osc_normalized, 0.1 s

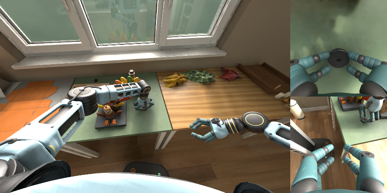R 323 -231 134, 2 73 -69, 100 -1 2, 23, tips 19 -20 131, 19 20 131, -19 20 131, -19 -20 131. L 521 52 3, 0 0 -100, 41 -91 0, 35, tips 19 26 110, 19 -26 110, -19 -26 110, -19 26 111. Base. Camera 129 5 633, 62 6 -78, 9 -100 0

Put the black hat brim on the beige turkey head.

[0.000, 0.000, 0.000, 0.000, 0.000, 0.000, 0.58, 0.000, 0.000, 0.000, 0.000, 0.000, 0.000, 0.000, 0.000, 0.000, 0.000, 0.000, 0.000, 0.000, 0.000, 0.000, 0.000, 0.000, 0.000, 0.49, 0.000, -0.011, 0.002, 0.000, 0.010, 0.002, 0.000, 0.011, 0.002, 0.000, 0.000, 0.000, 0.000, 0.000, 0.000]
